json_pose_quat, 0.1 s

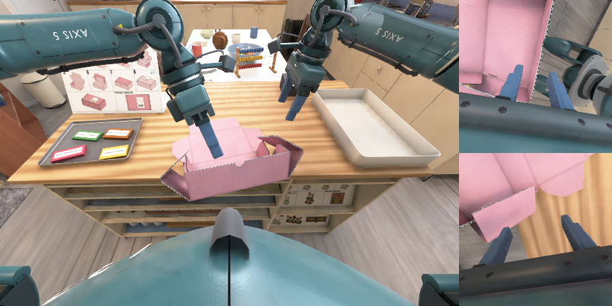R 521 -159 1006, -1 17 -99, 100 2 -1, 79. L 352 30 1021, -30 -33 -89, -90 -22 39, 40. Base. Head 0 48. Camera 108 0 1273, 67 0 -74, 0 -100 0
{"right": {"position": [0.521, -0.159, 1.006], "rotation": [0.064, -0.698, -0.711, -0.055], "gripper": 0.079}, "left": {"position": [0.352, 0.030, 1.021], "rotation": [0.231, 0.780, -0.581, -0.022], "gripper": 0.040}, "base": [0.000, 0.000, 0.000], "head": [-0.001, 0.839]}

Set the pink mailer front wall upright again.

{"left": {"position": [0.341, 0.026, 0.994], "rotation": [0.228, 0.780, -0.582, -0.018], "gripper": 0.032}}
